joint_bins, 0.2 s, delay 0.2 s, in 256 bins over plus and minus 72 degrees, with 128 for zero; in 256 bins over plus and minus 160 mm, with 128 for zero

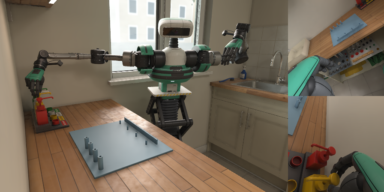R joints 85 113 -83 49 122 -66 -64, 172 -831 175, 0 -12 -99, 99 -14 2, 20, tips 15 29 124, 24 65 125, 6 63 124, -10 43 56, -22 42 51. L joints 107 91 -64 129 128 -84 -15, 298 236 337, 0 0 -100, -46 89 0, 96, tips 15 12 123, 21 -106 124, 4 -106 125, -13 -107 122, -28 -104 102. Torso joints 298. Base. Camera 1299 -505 438, -94 22 -26, 23 97 0

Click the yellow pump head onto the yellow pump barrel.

130 127 124 127 130 130 126 12 128 128 128 128 128 128 128 128 128 128 128 128 128 128 128 128 127 128 128 128 128 129 255 128 128 128 128 128 128 128 128 128 128 128 128 128 128 128 128 128 128 128
